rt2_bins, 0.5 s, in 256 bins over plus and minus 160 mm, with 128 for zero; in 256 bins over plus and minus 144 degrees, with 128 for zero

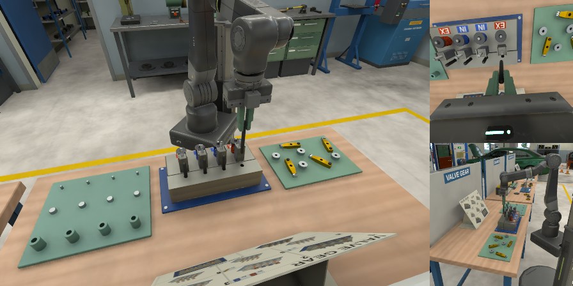R 346 297 226, 0 0 -100, -64 77 0, 10. Base. Camera 819 437 561, -70 -34 -63, -43 90 -1

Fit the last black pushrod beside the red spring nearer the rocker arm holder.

0 125 130 120 128 128 128 235 128 128 128
